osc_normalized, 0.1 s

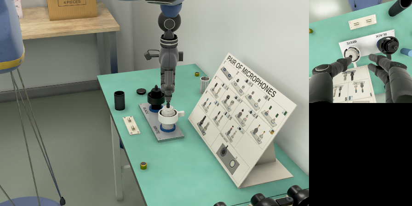R 637 -289 948, 0 0 -100, 37 93 0, 45, tips 0 -35 177, 15 32 178, -15 33 178. Base. Camera 138 -1417 1576, 32 82 -48, 93 -37 0

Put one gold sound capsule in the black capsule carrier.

[0.004, 0.007, 0.004, 0.000, 0.000, 0.000, 0.49, 0.000, 0.034, -0.007, 0.000, -0.028, 0.000, 0.000, -0.029, 0.001, 0.000, 0.000, 0.000]
